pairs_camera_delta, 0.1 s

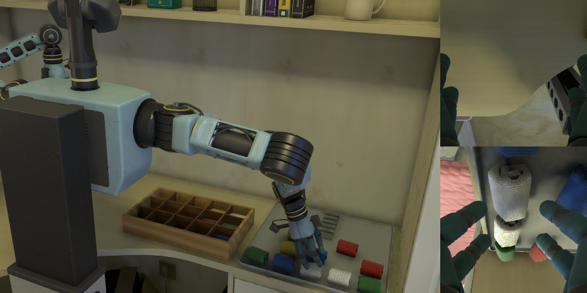R 265 312 1235, 38 90 22, 30 -35 89, 47, tips 19 -31 131, 19 31 131, -19 31 131, -19 -31 131. L -540 -147 1456, -3 93 37, 92 17 -36, 112, tips 19 66 131, 19 -66 131, -19 -66 131, -19 66 131. Base. Camera 808, 3 -93 -37

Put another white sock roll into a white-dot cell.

R: position x=+10 y=+19 z=+4 rotation rx=-0.1 ry=+0.3 rz=+0.1 grip=+1 thumb thumb_x=+0 thumb_y=+0 thumb_z=+0 index index_x=+0 index_y=+0 index_z=+0 middle middle_x=+0 middle_y=+0 middle_z=+0 ring ring_x=+0 ring_y=+0 ring_z=+0 | L: position x=+0 y=+0 z=+0 rotation rx=+0.0 ry=+0.0 rz=-0.1 | base forward=+0 left=+0 turn_left=+0.0
